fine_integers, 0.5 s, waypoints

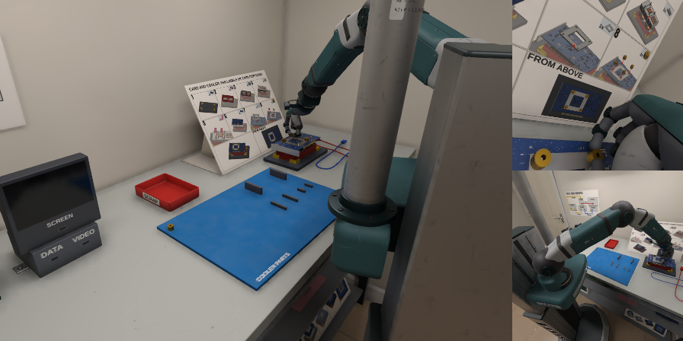R 674 400 67, 0 0 -100, 85 52 0, 1, tips 12 34 108, 23 55 109, 7 44 69. Base. Camera -473 200 478, 87 25 -43, 29 -96 2
67365,40048,6684,-15324,-27387,-58,91,1226,3380,10764,2308,5501,10945,665,4443,6917,0,0,0

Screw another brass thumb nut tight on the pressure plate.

67378,40001,6639,-15306,-27384,-59,0,1931,3527,10548,1919,5337,10732,665,4443,6845,-8,0,4
